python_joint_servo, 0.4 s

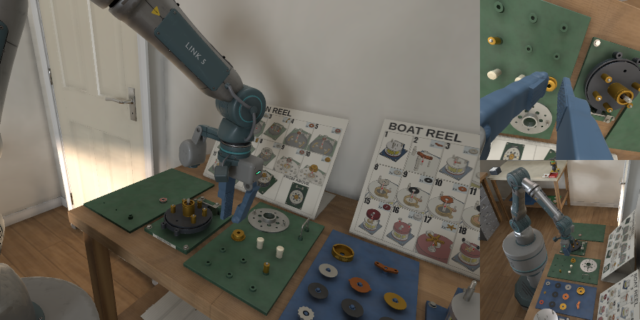R joints 78 14 116 4 51 -24, 137 -434 87, 4 2 -100, 82 57 5, 18. Torso joints 75. Base. Camera -368 -244 431, 86 -35 -37, -35 -93 7
arm.servo_j([1.356, 0.242, 2.025, 0.061, 0.888, -0.426])
arm.gripper.move(0.018)
torso.move(0.075)
base.move(0.000, 0.000, 0.000)

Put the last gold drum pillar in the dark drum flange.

arm.servo_j([1.546, 0.309, 1.984, 0.052, 0.858, -0.387])
